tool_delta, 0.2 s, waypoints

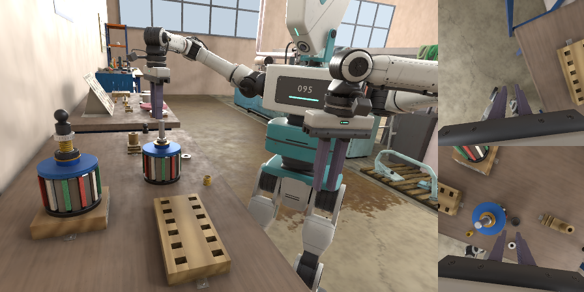R -212 213 899, 0 100 0, -56 0 83, 25. L 256 262 515, 0 100 0, -100 0 -8, 22. Base. Camera 419, 2 33 94, 100 -6 0

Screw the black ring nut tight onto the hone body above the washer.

R502510512500500551540 L500500500500500500500 B500500500
